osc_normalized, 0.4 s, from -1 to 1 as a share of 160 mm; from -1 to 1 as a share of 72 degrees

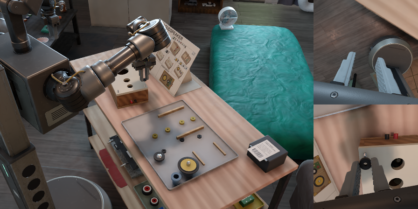R 552 -138 950, 0 0 -100, -96 29 0, 20. L 401 400 1053, 0 0 -100, -3 -100 0, 36. Base. Camera -399 -1089 1892, 57 52 -64, 68 -74 1

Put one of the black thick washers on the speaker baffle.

[0.002, 0.000, -0.152, 0.000, 0.000, 0.000, 0.77, 0.000, 0.000, 0.000, 0.000, 0.000, 0.000, 0.34, 0.000, 0.000, 0.000]
